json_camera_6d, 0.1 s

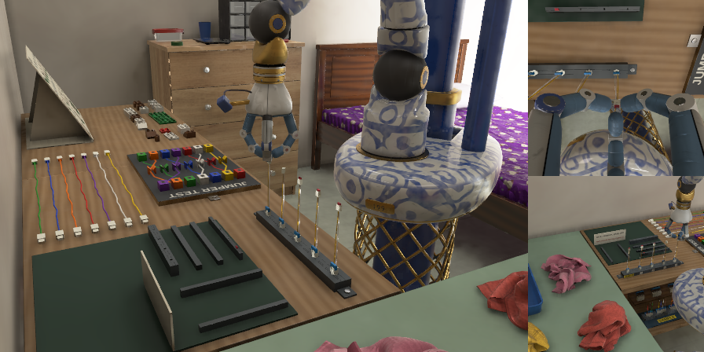R 9 -35 918, 0 93 36, 8 -36 93, 13, tips 0 -15 132, 13 7 133, -13 7 132. Camera 430, 1 -93 -36
{"arm": {"position": [0.009, -0.035, 0.918], "rotation": [-0.997, -0.033, 0.073, 0.080, -0.357, 0.931], "gripper": 0.013, "thumb": [0.000, -0.015, 0.132], "index": [0.013, 0.007, 0.133], "middle": [-0.013, 0.007, 0.132]}}

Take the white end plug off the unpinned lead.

{"arm": {"position": [0.018, -0.040, 0.897], "rotation": [-0.984, -0.073, 0.164, 0.180, -0.352, 0.919], "gripper": 0.015, "thumb": [0.000, -0.015, 0.133], "index": [0.013, 0.007, 0.133], "middle": [-0.013, 0.007, 0.132]}}
